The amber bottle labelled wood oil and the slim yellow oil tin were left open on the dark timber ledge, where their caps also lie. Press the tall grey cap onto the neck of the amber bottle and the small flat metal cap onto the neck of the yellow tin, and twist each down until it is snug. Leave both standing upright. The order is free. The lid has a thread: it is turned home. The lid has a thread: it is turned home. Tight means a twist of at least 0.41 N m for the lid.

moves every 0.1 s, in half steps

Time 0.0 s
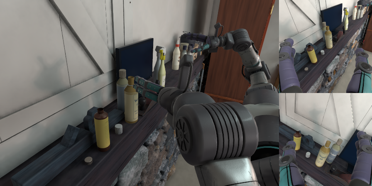C525 R548530425401508507504461592083t500450596i508549597m492549597e628563441 L511534332482512598597520515083t500550596i508451597m492451597e530568252

hold
R496504499507500498500
R490514499520498494500
R477526498536494487500t500502500i500499500m500499500
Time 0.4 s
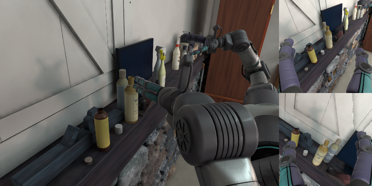C525 R547532425401510507501452587083t500450596i508549597m492549597e628563441 L511534332482512598597520515083t500550596i508451597m492451597e531568252

R466540496554490480500t500507503i500495502m500495502
R459550495567486475500t500501500i500499500m500499500
R455554496573484475500t500502500i500498500m500498500
R455554496573480475500t500508502i500494502m500494502
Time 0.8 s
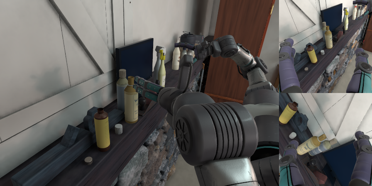C525 R537543424403525505481416552081t500454597i508546598m492546598e624559442 L511534332482512598597520515083t500550596i508451597m492451597e530568252

R454556493573478475500t500499499i500500499m500500499
R454554493573474475500t500501499i500498499m500498499e462478509
R455554496571470473500
R455554496570468475500t500502499i500497499m500497499
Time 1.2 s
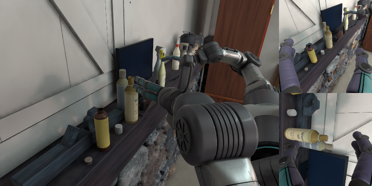C525 R527556422409541504459409495075t500456597i508543597m492543597e616554444 L511534332482512598597520515083t500550596i508451597m492451597e530568252

R455554496568466476500t500503499i500496499m500496499
R454556493566462476500t500503500i500496500m500496500
R454556493566460476500t500503500i500496500m500496500
R455554496564456478500t500503500i500495500m500495500
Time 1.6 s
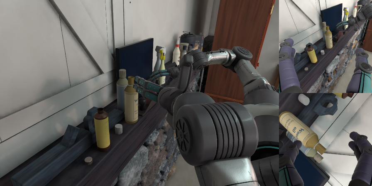C525 R517569421416555502455434440067t500460596i508538597m492538597e605549444 L511534332482512598597520515083t500550596i508451597m492451597e530568252

R455554496561454478500t500503500
R454554493560452476500t500503500i500496500m500496500e439488492
R454554493559448478500t500503500i500497500m500497500e436494490
R453556495554448480500t500503500i500496500m500496500
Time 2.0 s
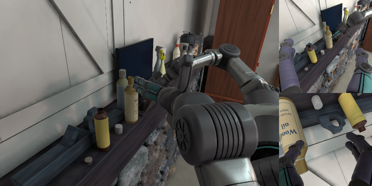C525 R507581420426568500477475406059t500463596i508534597m492534597e591546442 L511534332482512598597520515083t500550596i508451597m492451597e530568252

R453558498547452481500t500503500
R449562499536462487500t500503500
R445570504521476492500t500504500
R444576508510490495500t500505500i500495500m500495500
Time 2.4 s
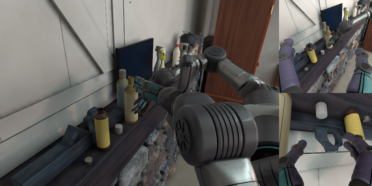C525 R495596420433574499500499400052t500467596i508531597m492531597e577548437 L511534332482512598597520515083t500550596i508451597m492451597e531568252

R442576509504496498500t500511500i500490500m500490500e440548482
R452564507t500501500i500501500m500501500
R468544505t500498500
R483524503i500505500m500505500
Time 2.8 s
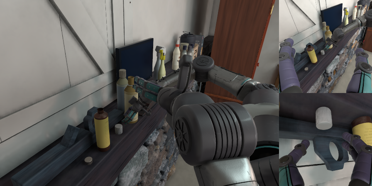C525 R486609421433575499501500400048t500470596i508529597m492529597e566557433 L511534332482512598597520515083t500550596i508451597m492451597e531568252

hold
hold
hold
hold
R497508500
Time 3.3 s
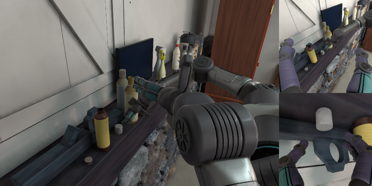C525 R486609421433574499501500400050t500469596i508530597m492530597e565558433 L511534332482512598597520515083t500550596i508451597m492451597e531568252

R492518500
R483530501
R477540501t500502500i500498500m500498500
R480540501t500503500
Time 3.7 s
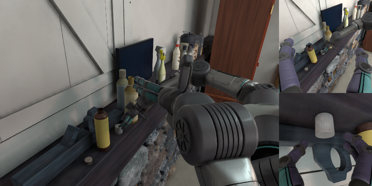C525 R482615421433575499501500400050t500469596i508530597m492530597e561562431 L511534332482512598597520515083t500550596i508451597m492451597e531568252

R483534501t500510499i500493500m500493500
R489522500t500502500i500497500m500497500
R494512500t500504500i500495500m500495500
R497506500t500514497i500487498m500487498
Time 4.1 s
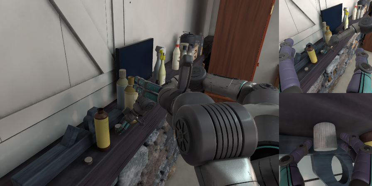C525 R479621421433574499501500400040t500475596i508526597m492526597e558566428 L511534332482512598597520515083t500550596i508451597m492451597e531568252

Rt500503500i500497500m500497500
Rt500504500i500497500m500497500
Rt500508498i500494499m500494499
Rt500520492i500484496m500484496
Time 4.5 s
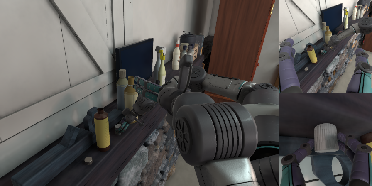C525 R479621421433575499501500400029t500481596i508521597m492520597e558566428 L511534332482512598597520515083t500550596i508451597m492451597e531568252

Rt500528484i500476491m500477491
Rt500528484i500476490m500477490
R500498500t500528484i500475490m500476490 L501500501
R500490500t500527485 L500504511499500499500
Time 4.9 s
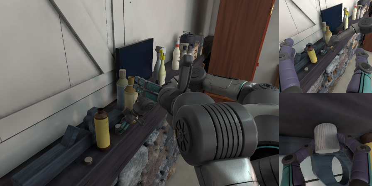C525 R479621421433575499501500400025t500483595i508520596m492519596e558566428 L511534332482512598597520515083t500550596i508451597m492451597e531568252

R500478500 L498512528497498497500
R501460501 L495524553496496496500
R501440501e512470508 L493534575493496493500
R500422500e514466508 L494540589491494492500
